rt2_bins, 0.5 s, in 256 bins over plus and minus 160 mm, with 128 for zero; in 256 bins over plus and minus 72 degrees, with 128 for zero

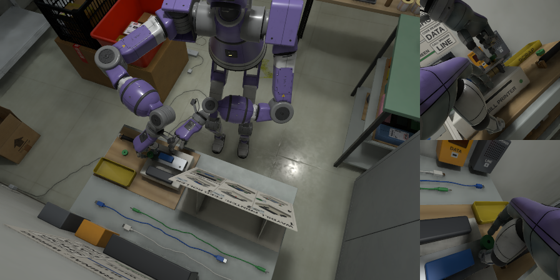R 527 -241 109, -1 0 -100, 57 -82 0, 19, tips 15 24 124, 15 71 126, 6 44 74, -10 40 66. L 446 -152 52, 45 -26 -85, -73 44 -52, 60, tips 15 -9 124, 24 -85 126, 6 -84 125, -10 -40 66. Base. Camera 887 151 1086, -43 -15 -89, -22 97 -6

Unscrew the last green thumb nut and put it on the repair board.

0 128 128 129 128 128 140 255 128 132 127 128 122 127 128 128 128 128 128 128 128 128 128 128 128 128 134 128 128 128 128 128 128 128 128 128 128 128 128 128 128 128
